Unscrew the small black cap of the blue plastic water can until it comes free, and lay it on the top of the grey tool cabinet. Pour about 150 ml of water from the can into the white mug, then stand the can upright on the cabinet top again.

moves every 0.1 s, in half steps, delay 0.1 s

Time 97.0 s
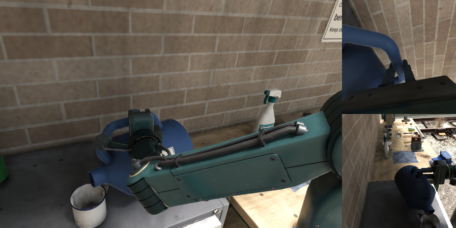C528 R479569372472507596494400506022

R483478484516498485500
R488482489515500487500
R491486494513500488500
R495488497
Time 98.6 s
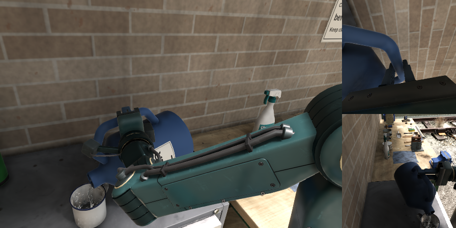C528 R476567369472503596487401499022

hold
hold
hold
hold
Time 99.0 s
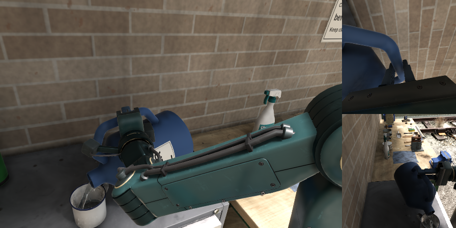C528 R477567370472503596486401499022

hold
hold
hold
hold
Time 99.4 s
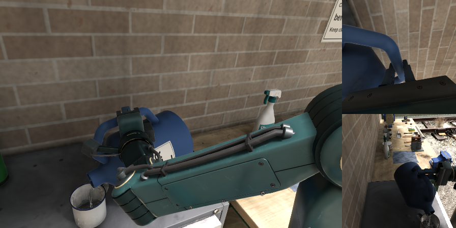C528 R477567370472503596486401499022

hold
hold
hold
hold
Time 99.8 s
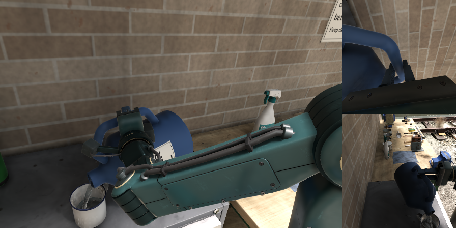C528 R477567369472503596486401499022

hold
hold
hold
hold
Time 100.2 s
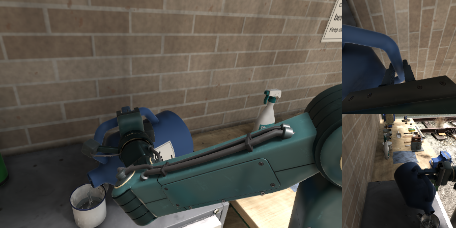C528 R477567370472503596486401499022

R505498503502500498500
R512502509500500502500
R521508517494500509500
R530510523489502514500
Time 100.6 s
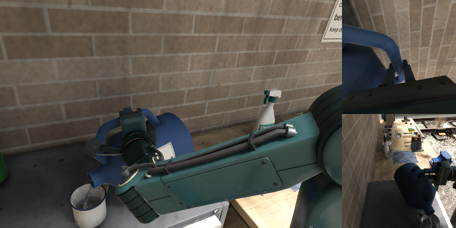C528 R479568371471505596491400503022

R533506526486502517500
R537494528483500521500
R537480528483500523500
R535472528483502523500
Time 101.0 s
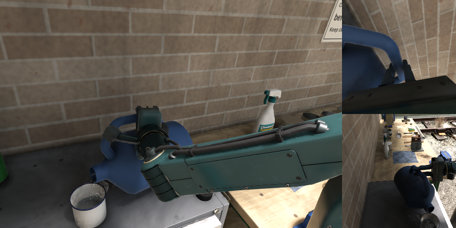C528 R486569378470516594510402520022

R533466528485502523500
R531464529484502525500
R528460533483504529500
R523456536483506531500
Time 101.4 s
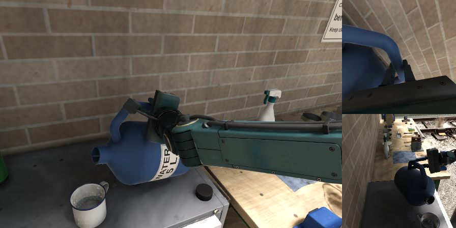C528 R492564383468523592526409532022

R520458539483508531500
R518468541483510531500
R511488543485512532500
R508508541483512533500
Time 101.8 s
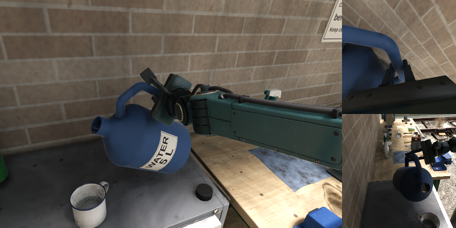C528 R495560391469528591546421540022

R506530536481510533500
R506542530479510532500
R510550529481508531500
R515552526481508531500
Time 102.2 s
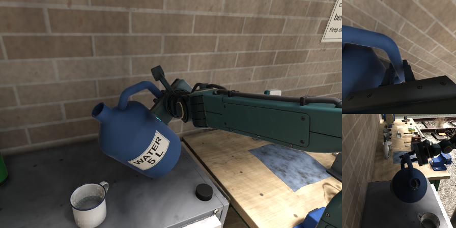C528 R497569398469533589563437546022

R526548522481504529500
R532544521482502527500
R540540521484500527500
R544548524484500527500
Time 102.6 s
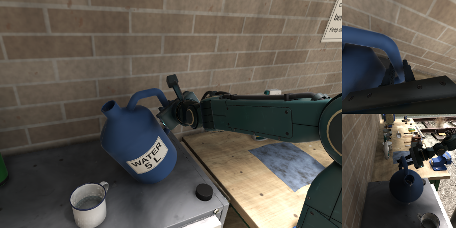C528 R503578403464537586574455551022

R548550525484502525500
R547556527485500523500
R542556523487500522500
R539556521488500520500
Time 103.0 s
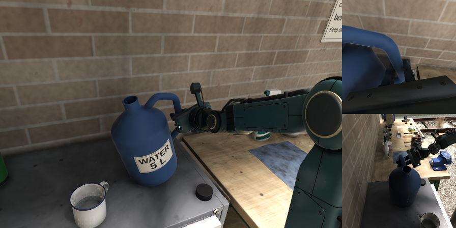C528 R512588408456538581581478554022

R533550517488500516500
R529546517491500512500
R522540513494500509500
R518534510495500505500
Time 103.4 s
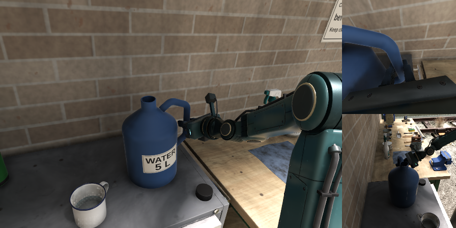C528 R518596412450538578583495555022

R511524506498498502500
R505516503500498498500
R502508500
hold
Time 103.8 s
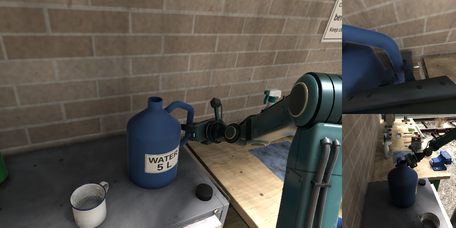C528 R520599413449538577583500556022

hold
R500500500505500495500
hold
hold
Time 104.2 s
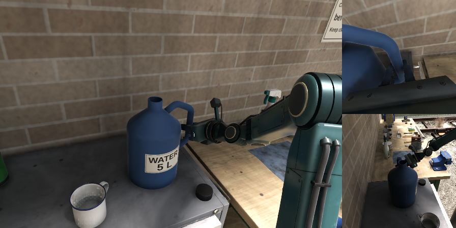C528 R520599413449538577583500556022

hold
hold
hold
hold
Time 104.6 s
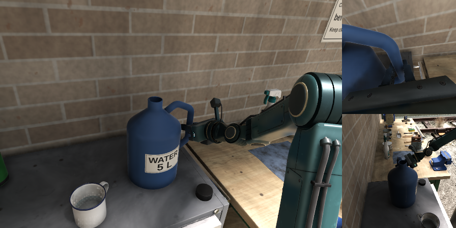C528 R520599413449538577583500556022

hold
R500500500500500500518
R500502500
R500506500498498498500
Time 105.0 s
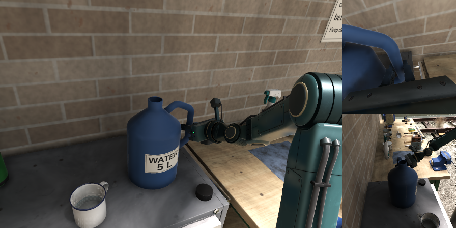C528 R520599413448538577583500556022

hold
hold
hold
hold
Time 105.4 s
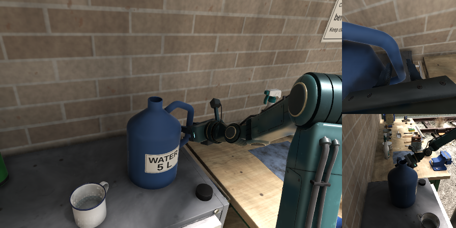C528 R520600413448539576583500556040

R500498500
R500496500
hold
R502496498
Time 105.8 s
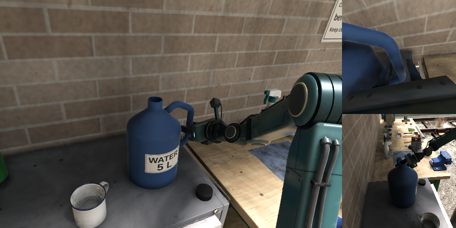C528 R520600413448539576583500556040

R505496495
R509492488
R516486473
R525480458500500500504
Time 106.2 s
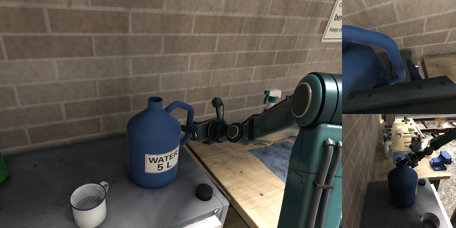C528 R523597409448539576583500556040

R533476452
R533474452
R527480461
R518486473
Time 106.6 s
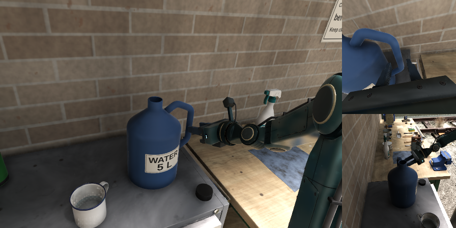C528 R528593401448539576583499556044

R509494488
hold
hold
hold
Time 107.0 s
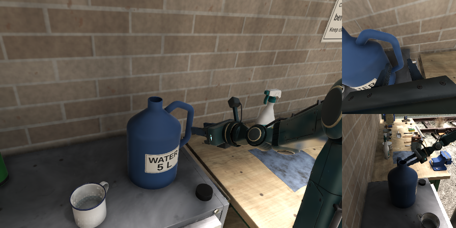C528 R529592400448539576583500556044

hold
hold
hold
R500502500
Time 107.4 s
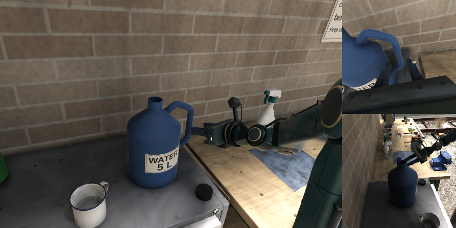C528 R529592400448539576583500556044

hold
R498502500
hold
hold
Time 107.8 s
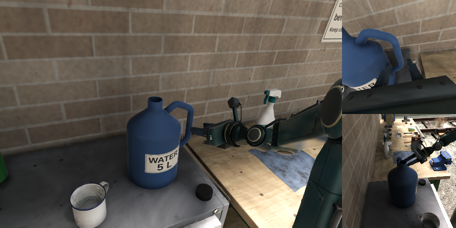C528 R529593400448539576583500556044

hold
hold
hold
hold
